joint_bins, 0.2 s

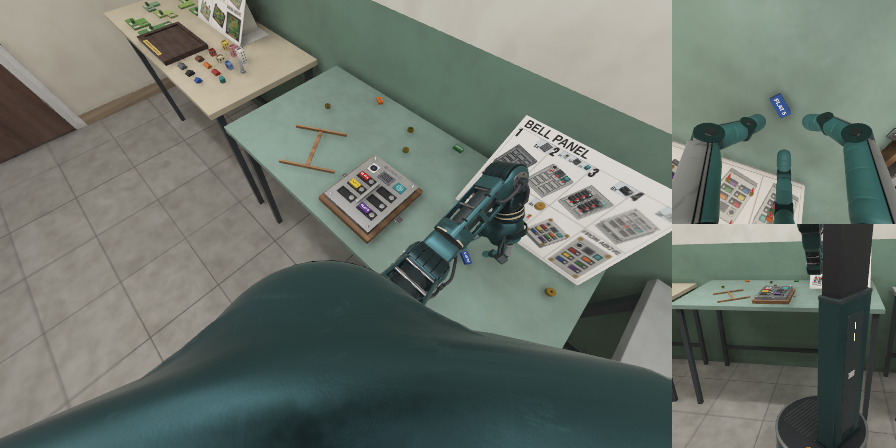R joints 53 40 74 -43 -110 -103, 319 -438 930, 0 1 -100, 84 55 1, 50, tips 0 -33 153, 29 17 152, -29 17 152. Torso joints 696. Base. Head -7 62. Camera 93 -8 1571, 47 -5 -88, -12 -99 0

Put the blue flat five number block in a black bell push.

132 128 116 131 137 136 87 128 128 128 128 128 128 128 128 128 128 128 128 128 128 128
